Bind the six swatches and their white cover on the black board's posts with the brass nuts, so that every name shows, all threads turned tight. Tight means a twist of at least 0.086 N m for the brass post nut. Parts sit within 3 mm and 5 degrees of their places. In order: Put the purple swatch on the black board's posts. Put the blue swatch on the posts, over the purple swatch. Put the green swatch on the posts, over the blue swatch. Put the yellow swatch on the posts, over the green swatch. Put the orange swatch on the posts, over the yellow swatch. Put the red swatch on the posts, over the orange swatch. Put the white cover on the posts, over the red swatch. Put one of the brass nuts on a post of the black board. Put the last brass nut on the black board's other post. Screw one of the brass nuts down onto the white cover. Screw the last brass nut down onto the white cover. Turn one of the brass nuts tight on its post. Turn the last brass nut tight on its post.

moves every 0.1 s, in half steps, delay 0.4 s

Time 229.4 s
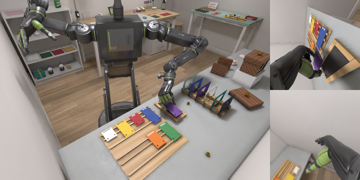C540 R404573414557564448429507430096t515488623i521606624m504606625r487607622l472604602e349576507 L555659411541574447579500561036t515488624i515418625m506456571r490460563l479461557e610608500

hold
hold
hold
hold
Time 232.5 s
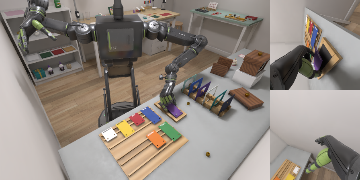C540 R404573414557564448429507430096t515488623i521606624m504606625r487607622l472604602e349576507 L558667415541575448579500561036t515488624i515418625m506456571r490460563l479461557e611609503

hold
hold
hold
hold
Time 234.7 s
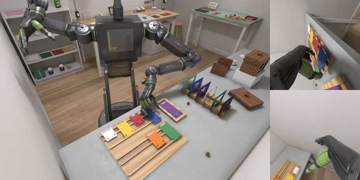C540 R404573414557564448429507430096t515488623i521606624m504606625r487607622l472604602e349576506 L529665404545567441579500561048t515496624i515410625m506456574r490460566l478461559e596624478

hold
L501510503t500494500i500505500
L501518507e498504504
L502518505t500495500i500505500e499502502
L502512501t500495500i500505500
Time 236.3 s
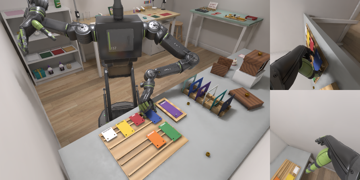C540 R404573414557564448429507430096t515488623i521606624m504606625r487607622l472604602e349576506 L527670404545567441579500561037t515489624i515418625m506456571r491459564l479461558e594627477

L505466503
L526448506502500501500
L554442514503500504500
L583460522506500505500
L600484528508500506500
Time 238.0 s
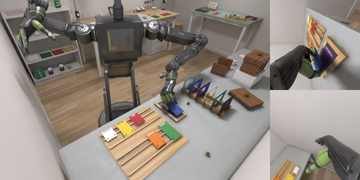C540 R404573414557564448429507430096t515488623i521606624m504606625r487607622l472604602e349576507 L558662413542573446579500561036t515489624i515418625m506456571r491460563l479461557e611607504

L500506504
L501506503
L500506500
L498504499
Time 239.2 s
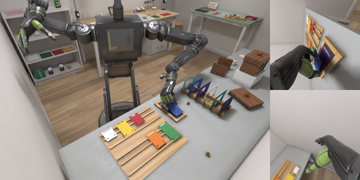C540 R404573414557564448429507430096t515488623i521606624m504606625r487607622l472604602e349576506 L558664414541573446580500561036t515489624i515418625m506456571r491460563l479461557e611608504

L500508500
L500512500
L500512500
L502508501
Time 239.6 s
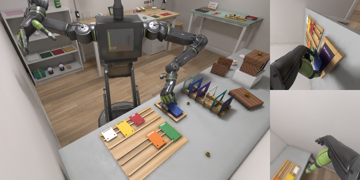C540 R404573414557564448429507430096t515488623i521606624m504606625r487607622l472604602e349576506 L558664414541573446580500561036t515489624i515418625m506456571r491460563l479461557e611608504

L501504503
L502502501
hold
hold
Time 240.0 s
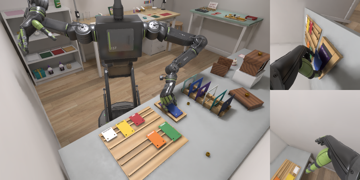C540 R404573414557564448429507430096t515488623i521606624m504606625r487607622l472604602e349576506 L558666414541573446580500561036t515489624i515418625m506456571r491460563l479461557e611609504

hold
hold
hold
hold
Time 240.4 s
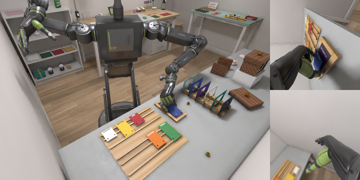C540 R404573414557564448429507430096t515488623i521606624m504606625r487607622l472604602e349576506 L558667414541573446580500561036t515489624i515418625m506456571r491460563l479461557e611609504

Lt501498500i500502500
L501500498t499500500i500501500
Lt500502500i500498500
Lt500505500i500495500
L500490500496500498500t500507500i500492500m500500501r500500501l500500501
L499480497493500496500m500500502r500500502l500500502
L497472480488500492500t500503500i500497500m500500503e498498486
L490470457484500487500r500500502
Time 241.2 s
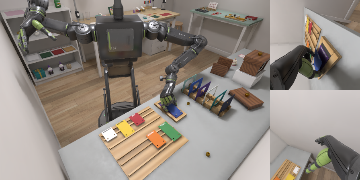C540 R404573414557564448429507430096t515488623i521606624m504606625r487607622l472604602e349576506 L558667414541573446580500561038t515490624i515418625m506456571r491460563l479461557e611609504

L487482428482500486500l500500501
L484500411484500487500
L484508404489500490500
L484508404
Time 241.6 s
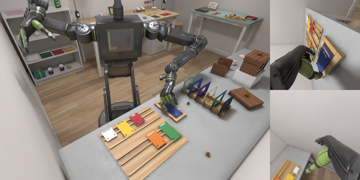C540 R404573414557564448429507430096t515488623i521606624m504606625r487607622l472604602e349576506 L558663412543569442580501561048t515496624i515410626m506456573r491460565l479461559e610609503

L485506405501500503500e464508426
L484508411506500505500
L485516436508500506500
L486522466508500506500
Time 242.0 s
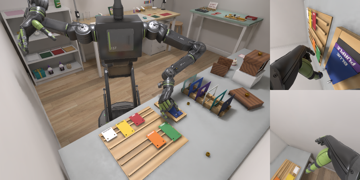C540 R404573414557564448429507430096t515488623i521606624m504606625r487607622l472604602e349576506 L555662395549558436579500561048t515496624i515410626m506456574r491460566l479461559e605616490

L495514488
L498504499
hold
hold
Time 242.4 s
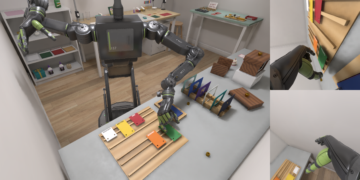C540 R404573414557564448429507430096t515488623i521606624m504606625r487607622l472604602e349576506 L552664377548562438579500561048t515496624i515410626m506456574r491460566l479461559e597617475

hold
hold
hold
hold
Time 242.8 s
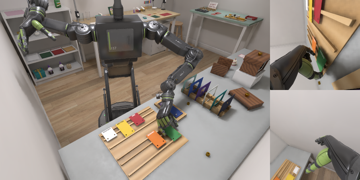C540 R404573414557564448429507430096t515488623i521606624m504606625r487607622l472604602e349576506 L550666375547564439579500561048t515496624i515410626m506456574r491460566l479461559e596618474

L503498504
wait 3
L501508503t500495500i500504500
L502518505
L500518504t500495500i500504500
L501510503t500496500i500504500
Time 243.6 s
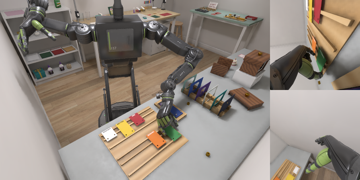C540 R404573414557564448429507430096t515488623i521606624m504606625r487607622l472604602e349576507 L551666375547564439579500561048t515496624i515410626m506456574r491460566l479461559e596618474

L502504501t500496500i500504500
L502504501t500496500i500505500
Lt500496500
Lt500501500i501505500
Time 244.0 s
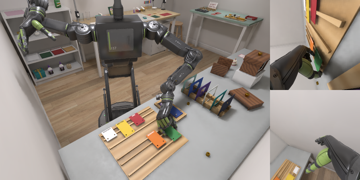C540 R404573414557564448429507430096t515488623i521606624m504606625r487607622l472604602e349576506 L551669376547564439579500561041t515491624i515415625m506456574r491460566l479461559e596619474

Lt501500500i501501500
Lt501498500i501503500m500500499r499500499l500500499
Lm500500498r499500498l500500498
Lm500500497
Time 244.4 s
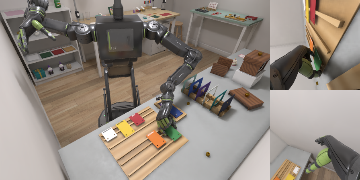C540 R404573414557564448429507430096t515488623i521606624m504606625r487607622l472604602e349576506 L551670376547564439579500561037t514489624i514417625m506456574r491460566l479461559e596620474

Li501503500r500499498l501500498
hold
L501498503m500500499
L501488503498500499500
L502472505496500498500
L506452519495500497500
L512444538
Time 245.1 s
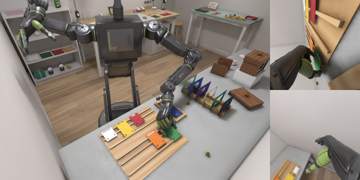C540 R404573414557564448429507430096t515488623i521606624m504606625r487607622l472604602e349576506 L551670376547564439579500561037t515489624i514418625m506456571r490459563l479461557e596620474

L519460564502500501500
L526482585507500504500
L531494594512500508500
L531498594516500513500e538462575
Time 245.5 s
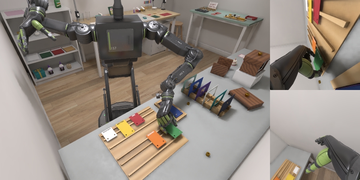C540 R404573414557564448429507430096t515488623i521606624m504606625r487607622l472604602e349576507 L551666376548562438579500561037t515489624i515418625m506456570r490459563l479461557e597618476

L528500591516500513500e533456573
L525502580514500512500
L518508554511500510500
L510514525508500506500
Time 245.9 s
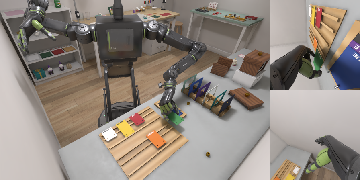C540 R404573414557564448429507430096t515488623i521606624m504606625r487607622l472604602e349576506 L556659394546565440579500561037t515489624i515418625m506456570r490459563l479461557e606612489

L504512506
hold
L500500500
hold
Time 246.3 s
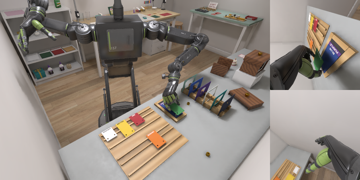C540 R404573414557564448429507430096t515488623i521606624m504606625r487607622l472604602e349576507 L560661410540575447579501561037t515489624i515418625m506456570r490459563l479461557e611605503

hold
hold
hold
hold
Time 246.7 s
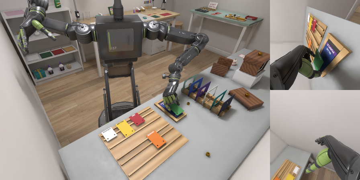C540 R404573414557564448429507430096t515488623i521606624m504606625r487607622l472604602e349576507 L561662411539576448579501561037t515489624i515418625m506456570r490459563l479461557e611605503

L501500498
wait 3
L497500501t501497500r500500499
L496502503
L496504503
L500504500
L498504499
L498504499
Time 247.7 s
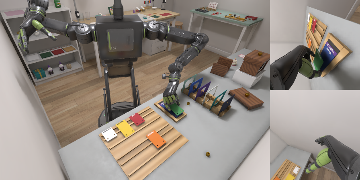C540 R404573414557564448429507430096t515488623i521606624m504606625r487607622l472604602e349576506 L561662411539576448579501561037t515489624i515418625m506456570r490459563l479461557e611605503

L500502500
L503500499
hold
L502500501
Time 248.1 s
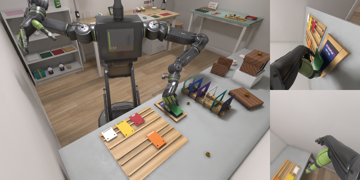C540 R404573414557564448429507430096t515488623i521606624m504606625r487607622l472604602e349576507 L560663411539576448579501561036t516489624i515418625m506456570r490459562l479461557e611606503

hold
hold
hold
L500502500
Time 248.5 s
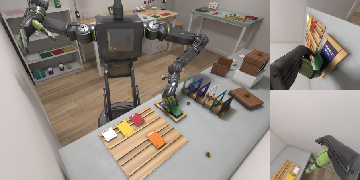C540 R404573414557564448429507430096t515488623i521606624m504606625r487607622l472604602e349576507 L560664411539576448579501561036t516489624i515418625m506456570r490459562l479461557e611606503

L500506500
L500510500
L498510499
L500508500
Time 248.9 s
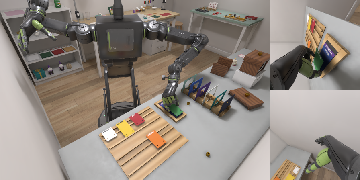C540 R404573414557564448429507430096t515488623i521606624m504606625r487607622l472604602e349576507 L560664411539576448579501561036t516489624i515418625m506456570r490459562l479461557e611606503

L502504501
Lt499497500i500503500
hold
hold
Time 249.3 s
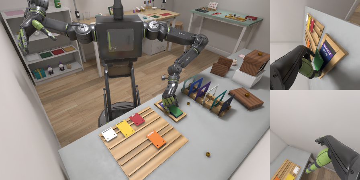C540 R404573414557564448429507430096t515488623i521606624m504606625r487607622l472604602e349576507 L560666411539576448579500561036t516489624i515418625m506456570r490459562l479461557e611607502

L501498498
hold
hold
hold
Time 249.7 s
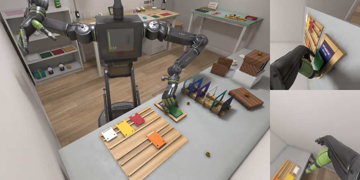C540 R404573414557564448429507430096t515488623i521606624m504606625r487607622l472604602e349576507 L560667411539576448579501561036t515489624i515419625m506456570r490459562l479461557e611607502

L500500500t500498500i500501500
L500502500t500499500i500499500
Lt500502500i500498500
L500498500t500505500i500496500
L500486500498498499500t500508500i500493500m500500501r500500501l500500501
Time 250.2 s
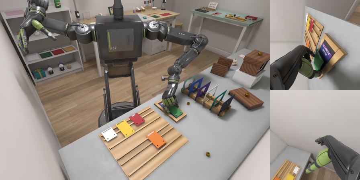C540 R404573414557564448429507430096t515488623i521606624m504606625r487607622l472604602e349576507 L560666411539576448579501561036t515489624i515419625m506456570r490459562l479461557e611607502

L495474497497498496500t500506500m500500502r500500502l500500502
L469468486492500494500m500500503
L438472473488502492500r500500502l500500502
L414486461486500488500m500500502
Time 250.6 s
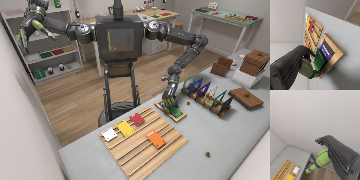C540 R404573414557564448429507430096t515488623i521606624m504606625r487607622l472604602e349576507 L560667411539576448579501561039t515491624i515416625m506456570r490459562l479461557e611607502

L400498454482500486500r500500501
L397504452484500487500e434564401
L398504453486500488500e425552404
L398504453489500490500e418544409
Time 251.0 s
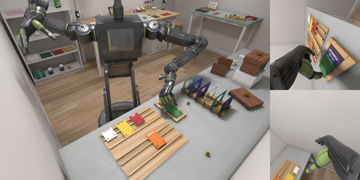C540 R404573414557564448429507430096t515488623i521606624m504606625r487607622l472604602e349576507 L554661408542571444579501561048t515497624i515410625m506456573r490459565l479461559e609610497

L397504455494500495500e414536418
L398504453e410528425
L399502451501502503500e409518431
L398502453504502504500e407512440
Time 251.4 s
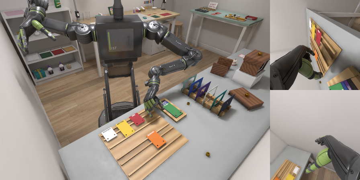C540 R404573414557564448429507430096t515488623i521606624m504606625r487607622l472604602e349576506 L532661398549561437579500561048t515497624i515410625m506456574r490459565l478461559e596623476

L406502455506500505500e409506449
L430514466506500505500e430508466
L455524477504502504500e454510484
L482518491
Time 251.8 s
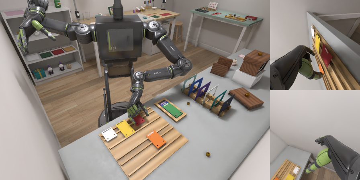C540 R404573414557564448429507430096t515488623i521606624m504606625r487607622l472604602e349576506 L510662387550558436579500561048t515497624i515410625m506456574r490459565l478461559e576629460

hold
L504500502499500502500
hold
hold
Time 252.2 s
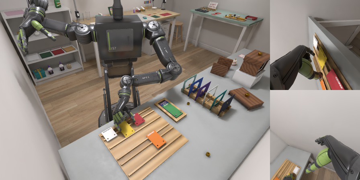C540 R403573414557564448429507430096t515488623i521606624m504606625r487607622l472604602e349576506 L494665379548563439579499561048t515497624i515410625m506456574r490459565l478461559e561631452

hold
hold
hold
L503496504
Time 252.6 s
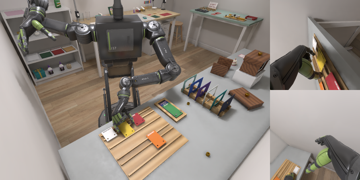C540 R404573414557564448429507430096t515488623i521606624m504606625r487607622l472604602e349576506 L494666379547563438579500561048t515497624i515410625m506456574r490459565l478461559e560631452

hold
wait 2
L500510500t500496500i500505500
L500520500
L500518500t500496500i500505500
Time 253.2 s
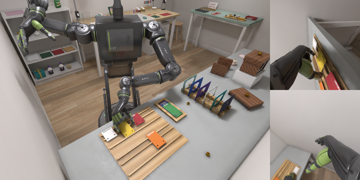C540 R404573414557564448429507430096t515488623i521606624m504606625r487607622l472604602e349576506 L494666379547563438579500561048t515497624i515410625m506456574r490459565l478461559e560631452

L502510501t500496500i500505500
Lt500496500i500505500
L502502501t500496500i500505500
Lt501496500i501505500
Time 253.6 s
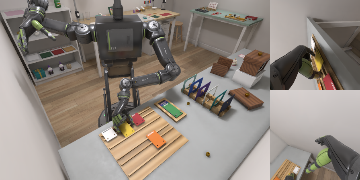C540 R404573414557564448429507430096t515488623i521606624m504606625r487607622l472604602e349576506 L494669379547563439579500561043t515493624i515415625m506456574r490459565l478461559e560632452

Lt501500500i501501500
Lt502498500i501503500m500500499r500500499l500500499
Lt501498500m500500498r500500498l500500498
Lt501497500m500500497
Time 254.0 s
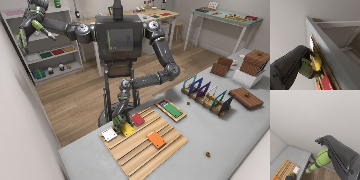C540 R404573414557564448429507430096t515488623i521606624m504606625r487607622l472604602e349576506 L494670379547563438579500561037t514490624i514419625m506456574r490459565l478461559e560633453

Lr500500498
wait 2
L501502503t501499500i500502500
Lt500501500i500501500r500500501
L502502501t500502500i500498500
Lt501503500i501497500
hold
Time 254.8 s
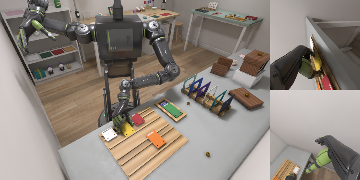C540 R404573414557564448429507430096t515488623i521606624m504606625r487607622l472604602e349576506 L494670379547563438579500561037t514490624i515420625m506456571r490459563l478461557e560633453

Lt501502500
Lt502495500i501505500m500500503r500500503l501500502
L501500503
Li501505500
Lt502498500i501502500
Lt502497500i501503500m500500499r500500498l500500499
Lm500500498r500500497l500500498
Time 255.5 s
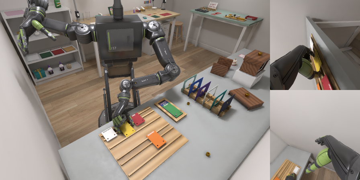C540 R404573414557564448429507430096t515488623i521606624m504606625r487607622l472604602e349576506 L494670379547563438579500561039t513492624i514419625m506457572r490459564l478461558e560633453

Lm500500497
Li501504500r500500498
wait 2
L501486503
L504470504498500499500
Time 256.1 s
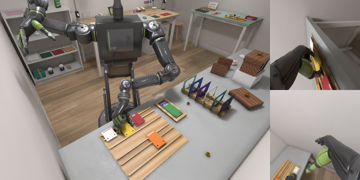C540 R404573414557564448429507430096t515488623i521606624m504606625r487607622l472604602e349576506 L494670379547563438579500561037t514490624i514420625m506456571r490459563l479461557e560633453

L521450511496500498500
L546444519496500496500t499497500m500500499l500499499
L572460530e568476521
L590484539e583482540
L599496544501500503500e589484554
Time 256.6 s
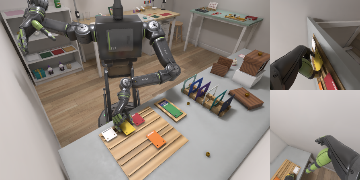C540 R404573414557564448429507430096t515488623i521606624m504606625r487607622l472604602e349576506 L494667379547562438579500561037t515490624i515420625m506456571r490459563l479461557e560632453

L599498544503500504500e587482562
L597498543506500505500e583476567
L597498543508498506500e578468571
L599498544510498507500
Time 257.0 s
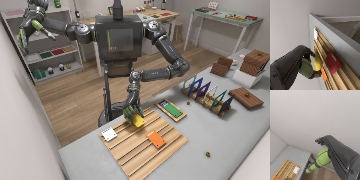C540 R404573414557564449429507430096t515488623i521606624m504606625r487607622l472604602e349576506 L510660386548561437579500561037t514490624i515420625m506456570r490459563l478460556e574628457

L600498542512500508500
L598498541513500509500
L598496541513500509500
L596498540510500507500
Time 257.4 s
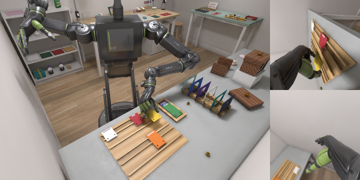C540 R404573414557564448429507430096t515488623i521606624m504606625r487607622l472604602e349576506 L531660395546565440579501561037t514490624i515420625m506456570r490459563l478460556e593623472

L587502537508500506500
L559510525
L529516513504498502500
L509514505
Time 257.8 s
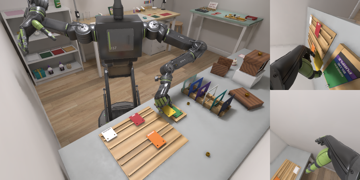C540 R404573414557564448429507430096t515488623i521606624m504606625r487607622l472604602e349576507 L551660404541573446579500561037t514490624i515420625m506456570r490459563l478460556e606613491

hold
L501500498500500500500
hold
hold
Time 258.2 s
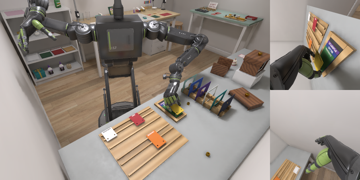C540 R404573414557564448429507430096t515488623i521606624m504606625r487607622l472604602e349576507 L562662409540576448579500561037t514490624i515420625m506456570r490459563l478460556e611607503

hold
hold
hold
L499500497
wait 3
L498500504
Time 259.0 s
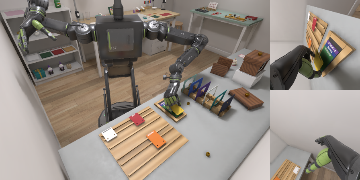C540 R404573414557564448429507430096t515488623i521606624m504606625r487607622l472604602e349576507 L562662409540576448579500561037t514490624i515420625m506456570r490459563l478460556e611607503

L498500504500502500500
L499502502
L500506500
L497506501
L497504501
